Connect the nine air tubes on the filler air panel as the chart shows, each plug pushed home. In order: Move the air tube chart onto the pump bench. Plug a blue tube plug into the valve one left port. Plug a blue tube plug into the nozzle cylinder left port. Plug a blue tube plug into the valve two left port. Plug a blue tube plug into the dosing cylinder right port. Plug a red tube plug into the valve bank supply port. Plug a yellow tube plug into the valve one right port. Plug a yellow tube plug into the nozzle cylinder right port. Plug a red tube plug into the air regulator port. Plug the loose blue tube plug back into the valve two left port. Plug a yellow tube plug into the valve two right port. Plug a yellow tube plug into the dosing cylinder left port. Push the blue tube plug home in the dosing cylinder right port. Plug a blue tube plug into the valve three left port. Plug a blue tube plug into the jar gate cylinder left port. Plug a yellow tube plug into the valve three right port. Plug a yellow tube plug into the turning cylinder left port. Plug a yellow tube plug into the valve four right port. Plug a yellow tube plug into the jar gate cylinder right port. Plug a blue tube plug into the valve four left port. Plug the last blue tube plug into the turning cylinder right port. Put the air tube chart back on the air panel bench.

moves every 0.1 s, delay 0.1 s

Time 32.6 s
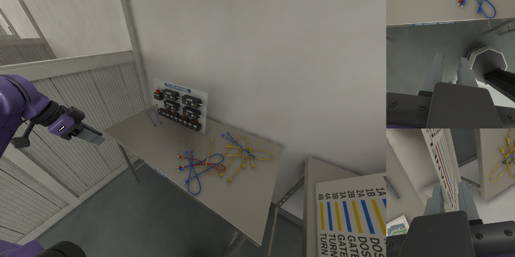C538 R677599288462588530434452558025e636566217 L422575335536588530565500424025e374584264 E515538

R475439532488533500500
R470437534486535502500
R464439534485535504500
R454448533484534508500
R444458530483532511500
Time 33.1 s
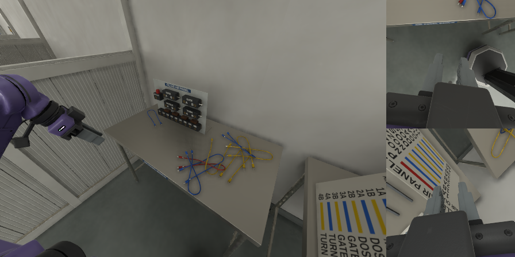C538 R667577300474592528466464587025e635557220 L422575335536588530565500424025e374584264 E515538

R433475523483528515500
R424491515483524518500
R419505507485520520500
R417514500487517521500
R417518495489514521500
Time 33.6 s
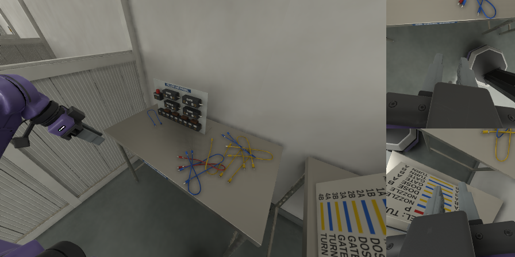C538 R641570307464591519503481598025e633551225 L422575335536588530565500424025e374584264 E515538

R417520492491512521500
R422520490492511521500
R428519490494510520500
R442515491495508517500
R456511493497506513500
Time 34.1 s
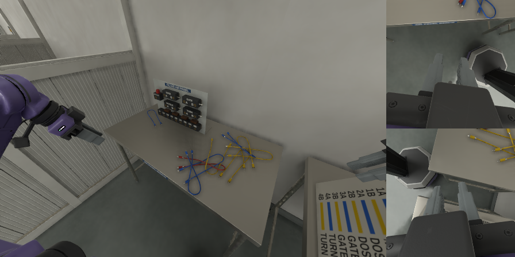C538 R612578305445582516522496597025e636561218 L422575335536588530565500424025e374584264 E515538

R473507496
hold
hold
R498500499500500502500
hold
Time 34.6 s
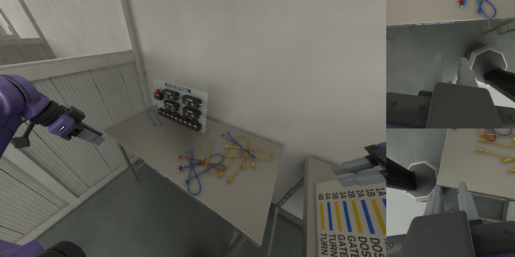C538 R603580303439577517526500597025e636566215 L422575335536588530565500424025e374584264 E515538

R500500499
hold
B501500504
B504500510
B507500519
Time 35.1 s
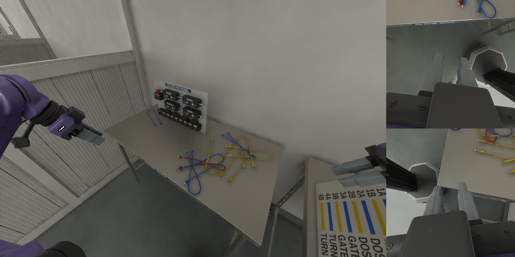C538 R603580303438576517526500597025e636566214 L422575335536588530565500424025e374584265 E515538

B510500526
R499500503 L499501501 B513500534
B516501541
B519501549
B521501555
